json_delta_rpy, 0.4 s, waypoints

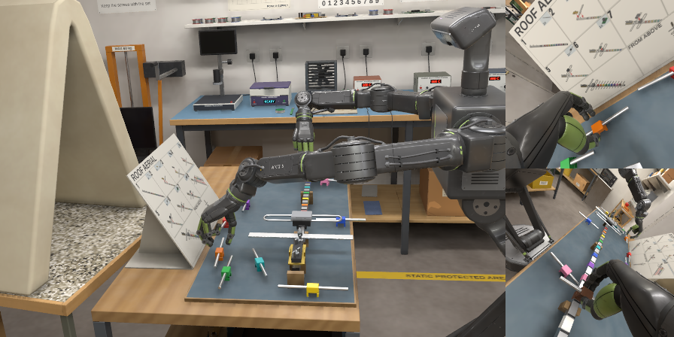R 476 -453 93, -1 1 -100, -1 100 1, 14, tips 15 32 124, 23 61 125, 7 62 124, -10 43 56, -22 42 51. L 688 172 63, 0 0 -100, -100 -6 0, 32, tips 15 -23 124, 24 -70 125, 6 -70 125, -10 -41 66, -21 -39 59. Base. Camera 378 1431 683, 15 -94 -31, -99 -14 -5

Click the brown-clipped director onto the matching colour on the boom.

{"right": {"position": {"x": -0.6, "y": -1.2, "z": -1.0}, "rotation": {"roll": -0.5, "pitch": 0.8, "yaw": -0.3}, "grip": 0.00, "thumb": {"thumb_x": 2.7, "thumb_y": 21.9, "thumb_z": -8.2}, "index": {"index_x": -1.6, "index_y": -11.9, "index_z": -4.0}, "middle": {"middle_x": -1.0, "middle_y": -10.8, "middle_z": -4.9}, "ring": {"ring_x": -0.2, "ring_y": 0.3, "ring_z": -0.3}, "little": {"little_x": 0.7, "little_y": -0.9, "little_z": -0.3}}, "left": {"position": {"x": -0.3, "y": -0.1, "z": 0.3}, "thumb": {"thumb_x": 0.1, "thumb_y": 0.2, "thumb_z": 0.0}, "ring": {"ring_x": 0.0, "ring_y": 0.0, "ring_z": 0.1}, "little": {"little_x": 0.2, "little_y": 0.0, "little_z": 0.0}}}
